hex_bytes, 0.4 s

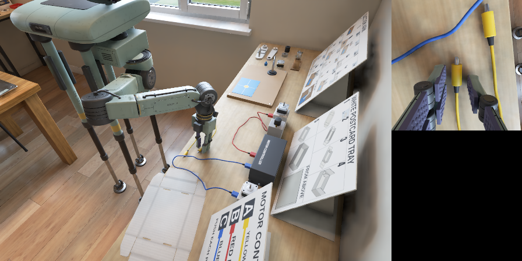R -11 729 662, -8 99 -11, -78 0 63, 26. Base. Camera 750, -4 69 72, 100 5 0

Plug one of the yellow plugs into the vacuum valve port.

7FE8008078077FD803FF1800800800
